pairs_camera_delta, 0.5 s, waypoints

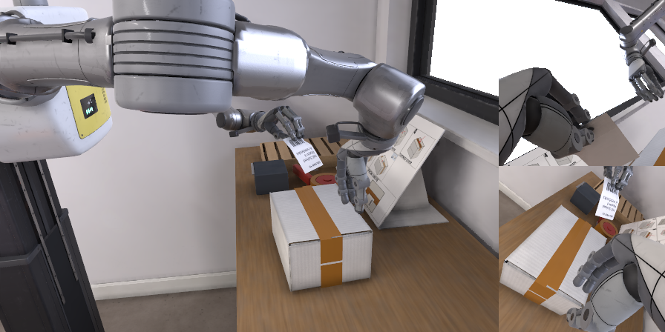R 197 66 696, 10 95 30, -10 -29 95, 30, tips 15 28 134, 25 73 135, 7 74 136, -11 74 131. L 125 -79 1028, 58 68 -46, -27 68 68, 0, tips 18 -44 133, 25 -56 136, 6 -57 134, -11 -53 131. Base. Camera 1365, -9 -92 -38

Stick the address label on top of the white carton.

R: position x=+2 y=+16 z=+6 rotation rx=+0.0 ry=+0.0 rz=-0.1 grip=+1 thumb thumb_x=+0 thumb_y=+0 thumb_z=+0 index index_x=+0 index_y=+0 index_z=+0 middle middle_x=+0 middle_y=+0 middle_z=+0 ring ring_x=+0 ring_y=+0 ring_z=+0 | L: position x=+51 y=+21 z=-90 rotation rx=-0.5 ry=+20.8 rz=+5.8 thumb thumb_x=-4 thumb_y=-10 thumb_z=-3 index index_x=-2 index_y=+7 index_z=-3 middle middle_x=-1 middle_y=+4 middle_z=-2 ring ring_x=+0 ring_y=+1 ring_z=-1 | base forward=+0 left=+0 turn_left=+0.0
